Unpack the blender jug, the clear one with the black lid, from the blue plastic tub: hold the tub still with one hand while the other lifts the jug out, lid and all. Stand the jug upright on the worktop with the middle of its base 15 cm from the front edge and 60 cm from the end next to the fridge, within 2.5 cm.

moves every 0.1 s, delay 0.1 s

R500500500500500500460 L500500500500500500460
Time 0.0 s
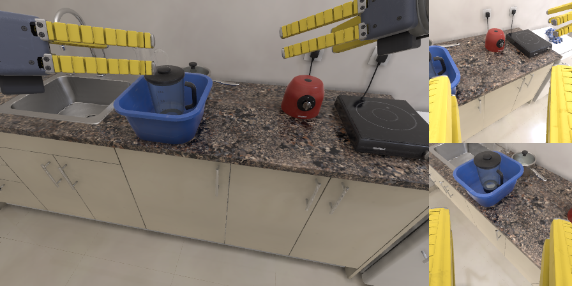C541 R542528353450550571584511553110e646543311 L469526333569529567573479435110e356555289

R497503505500499499460 L497503505499498500460
R492507513499497497460 L492508512497496501460
R485512524499494495500 L485515522494493501460
R479517533499492493460 L479521530491490502460
R476520539498490492460 L475525536489488502470
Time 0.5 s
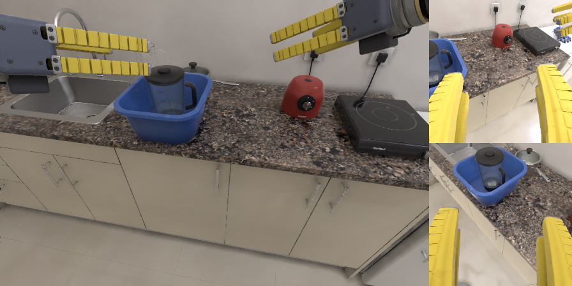C541 R538531360448553567581507558090e643544315 L465531339563534570577476441080e356556288

R474522542498490491460 L473527539489487503500
R473522543499489491500 L472527540489486503500
R473522543499489491500 L471527540488485503500
R473522544498490491500 L472527540488485503500
R473523544498490490500 L472527540489486503500
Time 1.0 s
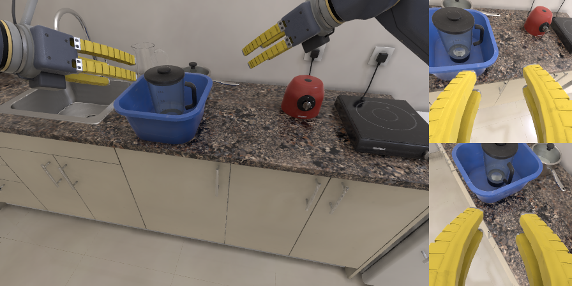C541 R524543382446564554569497572044e630548328 L451545360544552573590470467057e355557287

R473522543499489490500 L472527539489486503500
R474522543499489491500 L472527540489486503500
R474522543499490491500 L473527540489486503500
R473522544499490491500 L472527540488486503500
R473521543499490491500 L473527539489486503500
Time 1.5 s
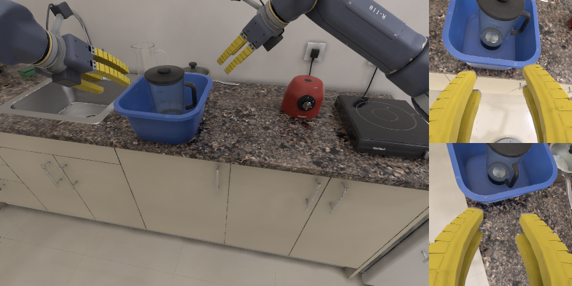C541 R510555405449575541552490585044e611547340 L437559381524568569596471495057e359555292

R473522543499489491500 L473528539489485503500
R473524542499489491500 L474529539489485503500
R473526541499490490500 L475529539489486503500
R474528538499490490500 L478531536489486503500
R475529535499490491500 L480534534489487503500
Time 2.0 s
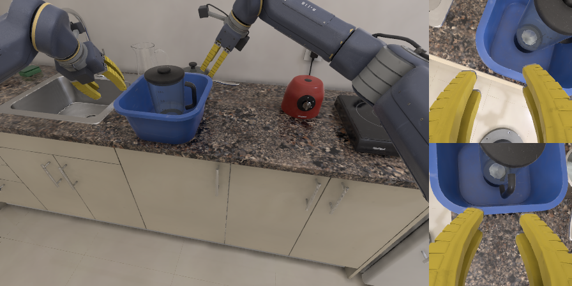C541 R498566425454584529534486593044e584543350 L424572399507581558595476522057e368553302

R479529527500492492500 L486531528491489503500e525496520
R484525517500494494500 L492525520494491503500e520493515
R491515508501497496500 L497514511497494502500e512493509
R497506503 L499506504e505496504
L500501501
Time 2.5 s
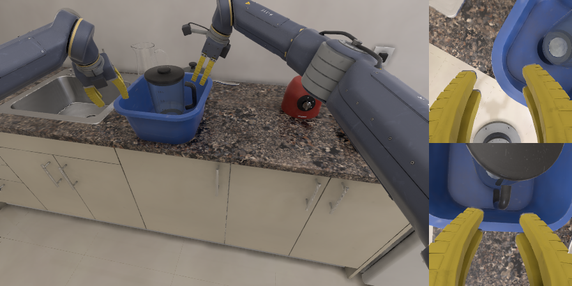C541 R488580436461590522519485597044e559541353 L418587412494589546590485541057e379550310

hold
hold
hold
R497508502499501499500 L500506504
R494518505498502498500 L500514508
R490529508498503496500 L500524513
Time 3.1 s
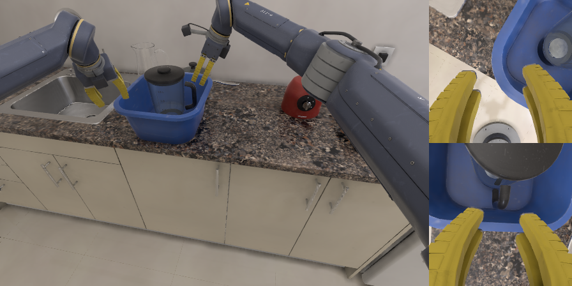C541 R488581437462590522520484597044e558542353 L418588412494589546590485542057e380550311

R489535508498503495500 L499528515
R489536508498503495500 L499528514
R490532507 L499525513500500500460
R492524506500502498500 L499520510501500500460
R494518505 L499514508501500500460
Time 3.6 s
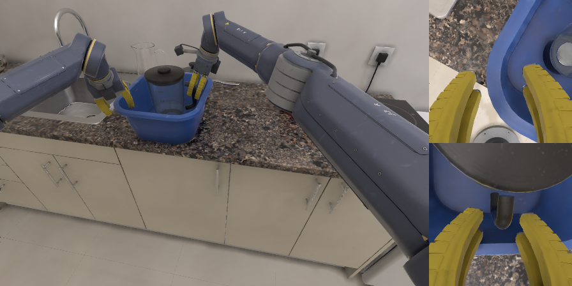C541 R483597441469593520523487596044e540546352 L417601419494589545590485542057e386557314

R496509502 L499508504501500500460
R499503501501500500500 L499502501500500500460
L501499500500500500468
R500500500500500500460
R499499499500500500460
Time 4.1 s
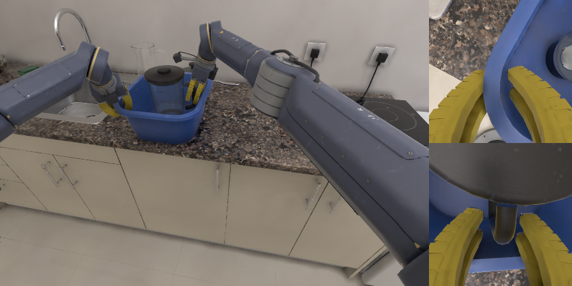C541 R482602442470593521524486596044e533548350 L417605421494589546590485541018e388560315

R500499500500500500460
hold
R499500500500500500460
R500500500500500500468
hold
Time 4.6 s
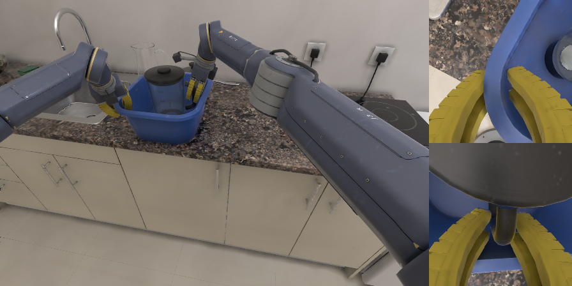C541 R481602442470593521524486596019e533548350 L417605421495588546590484541017e387560314

hold
hold
hold
hold
hold
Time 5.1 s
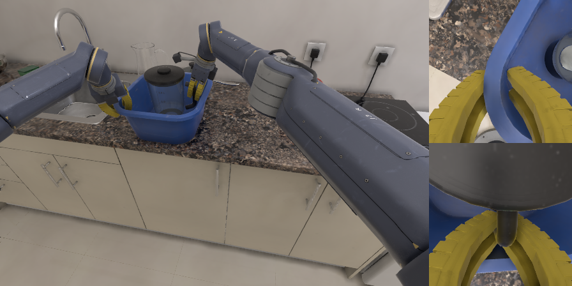C541 R481602442470593520524487596000e532548350 L417605421495588546590484541017e387560314

hold
hold
R500498502
hold
hold
